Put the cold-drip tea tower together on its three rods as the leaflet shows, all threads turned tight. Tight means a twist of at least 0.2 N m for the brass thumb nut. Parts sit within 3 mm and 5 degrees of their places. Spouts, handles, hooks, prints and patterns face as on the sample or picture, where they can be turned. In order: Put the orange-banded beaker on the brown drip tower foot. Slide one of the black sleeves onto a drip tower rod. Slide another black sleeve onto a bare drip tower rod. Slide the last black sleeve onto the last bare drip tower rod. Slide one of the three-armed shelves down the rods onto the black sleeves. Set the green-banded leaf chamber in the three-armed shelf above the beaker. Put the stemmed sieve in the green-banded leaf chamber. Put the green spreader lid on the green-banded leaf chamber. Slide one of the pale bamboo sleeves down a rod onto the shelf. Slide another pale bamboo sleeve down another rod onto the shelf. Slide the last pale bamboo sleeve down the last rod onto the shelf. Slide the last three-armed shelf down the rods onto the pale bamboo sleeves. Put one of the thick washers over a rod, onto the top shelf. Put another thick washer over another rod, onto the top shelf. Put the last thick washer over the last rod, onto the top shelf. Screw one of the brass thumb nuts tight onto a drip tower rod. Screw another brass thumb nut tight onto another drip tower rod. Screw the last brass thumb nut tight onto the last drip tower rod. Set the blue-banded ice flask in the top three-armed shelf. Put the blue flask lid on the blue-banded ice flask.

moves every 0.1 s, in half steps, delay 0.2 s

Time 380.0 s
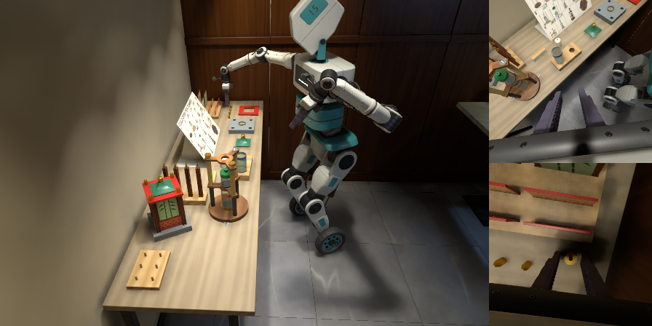C534 R459766825500600500506500600044e522669798 L547677575462587532565500576036e635660551

R500500500500500500466
hold
hold
hold
hold
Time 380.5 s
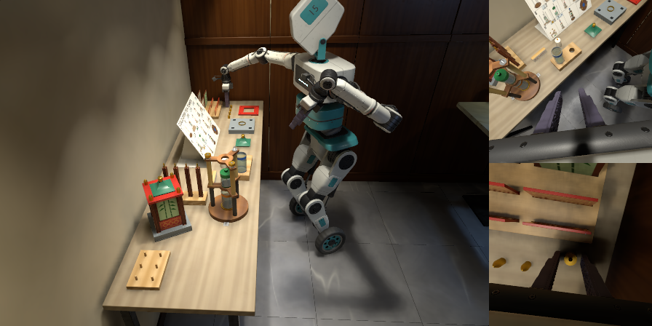C534 R459766825500600500506500600036e522669798 L547677575462587532565500576036e635660551

hold
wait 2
R500488498
R500474498500496500500
R502454490498490500500
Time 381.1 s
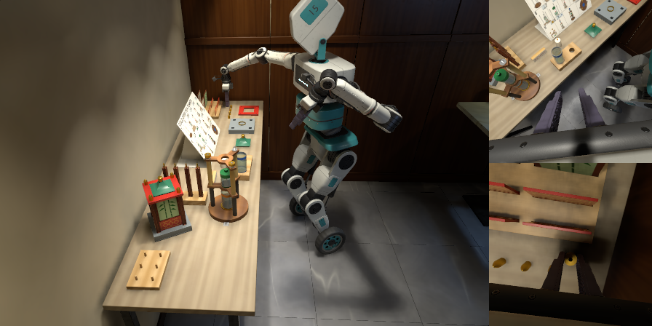C534 R459766824500600500506500600025e523668798 L547677575462587532565500576036e635660551

R500438476498482500500
R501434449500476500500
R503438423500472500500
R503442411500472500500
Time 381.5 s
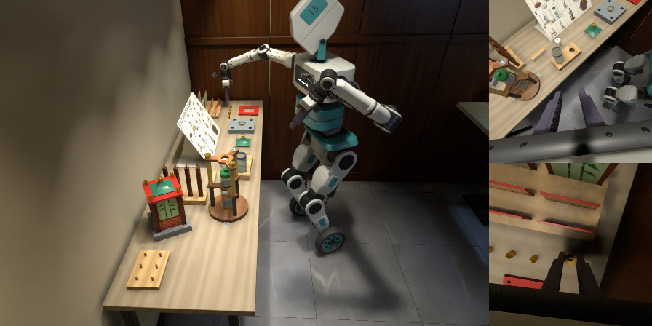C534 R459755821500600500496500600025e529663803 L547677575462587532565500576036e635660551

R504444407498474498500
R506448408498474498500
R504448407498472498500
R504446407498472500500
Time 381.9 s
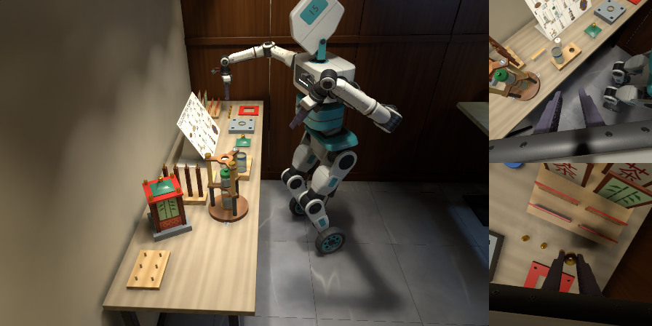C534 R459742801500600500475500597025e534661806 L547677575462587532565500576036e635660551

R504446405498474500500e488482490
R504448407500474498500
R502448407500472498500
R502448405498472500500
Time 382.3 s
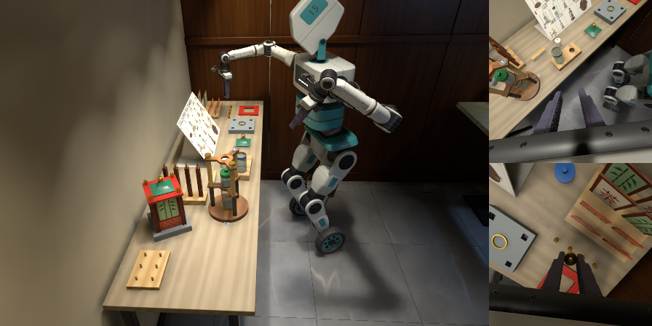C534 R460730781500600500456500590025e531658804 L547677575462587532565500576036e635660551

R504446407498474500500
R504446407498474500500
R502448405500472500500
R502448407500472498500e463462459
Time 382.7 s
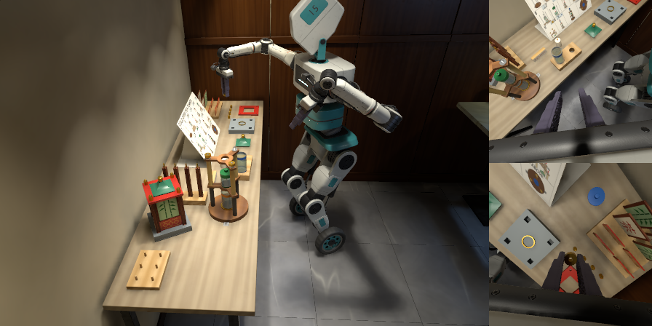C534 R461719761500600500438500579025e524653799 L547677575462587532565500576036e635660551

R504448407498474500500
R504446407498474500500
R504446409500474500500
R502446407500472500500
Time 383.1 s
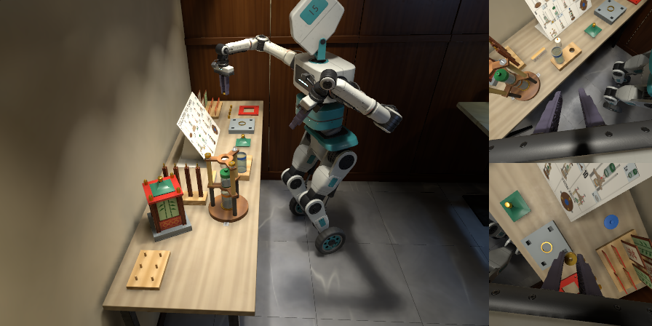C534 R462707740500600500423500564025e516646789 L547677575462587532565500576036e635660551

R502448407498472500500
R504448407498474500500e471462434
R504448409500474500500e476462431
R502452419500476500500e481468434
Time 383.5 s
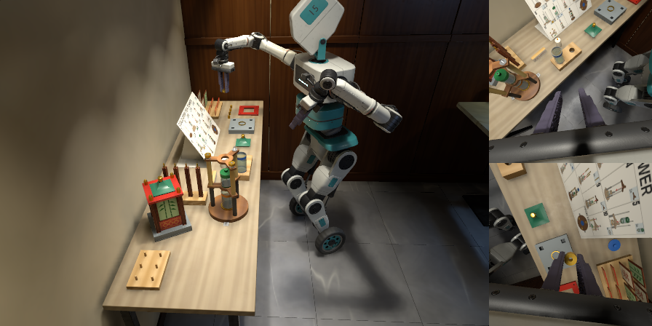C534 R463696720501600500412500547025e509638775 L547677575462587532565500576036e635660551

R501462433500480500500
R502474456500488500500
R503486474498492500500
R500494490
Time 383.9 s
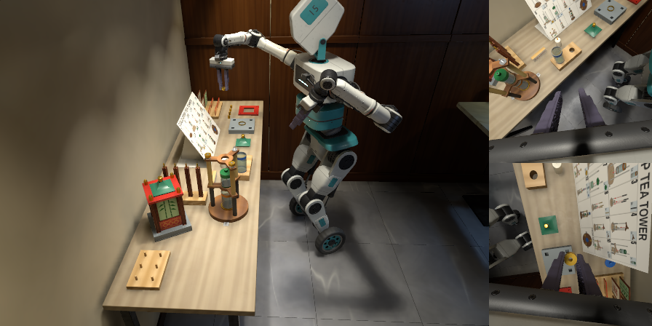C534 R463686703500600501405500531025e505632763 L547677575462587532565500576036e635660551

R498498498
hold
hold
B501500502
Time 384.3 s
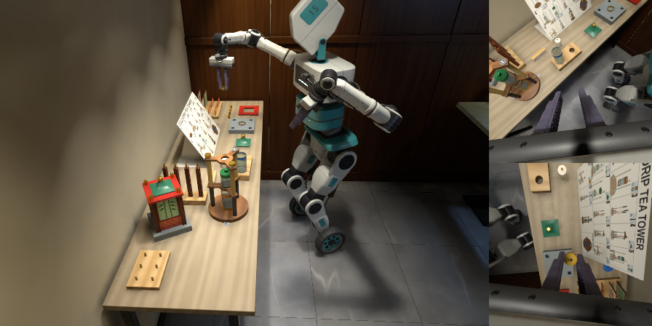C534 R463685701501600500404501529025e505632762 L547677575462587532565500576036e635660551

R500500500 B503500510
B507500522
B512500534
R499500496 L500502498 B515501544
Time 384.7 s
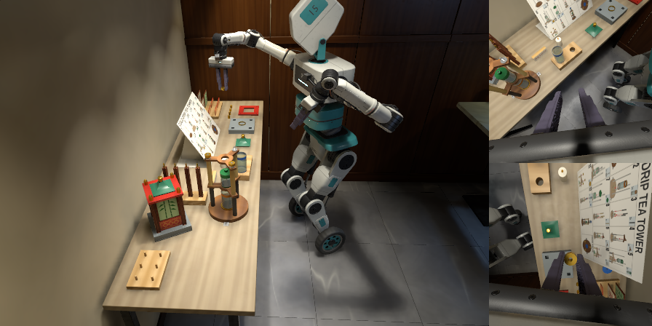C534 R462685696501600500404501526025e501632758 L550677573461587531562500578036e638660551

L500502498 B518501553
L502500498 B521501561
L502500498 B523501568
R500500498 B524502573
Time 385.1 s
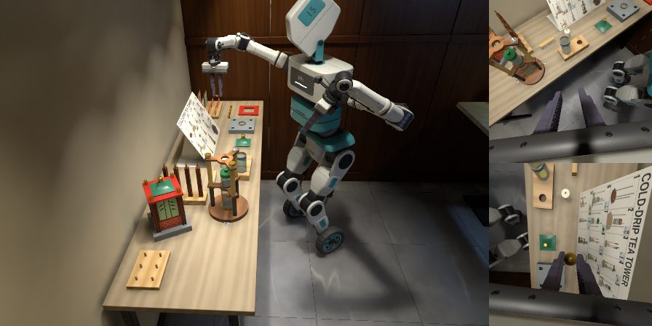C534 R455685670501600500401501511025e484632737 L561677562457587524549500587036e652661555

R502500498500500502500 B525502576
B526502577
B526502577
B525502575
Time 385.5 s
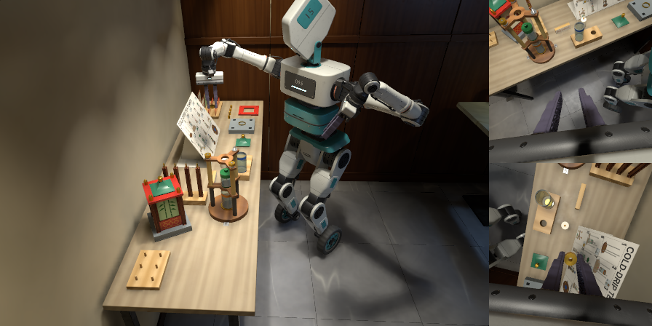C534 R453685631500600500401500488025e466632704 L581677551452587514528500596036e671661565

B524501570
B522501565
B519501558
B516501549
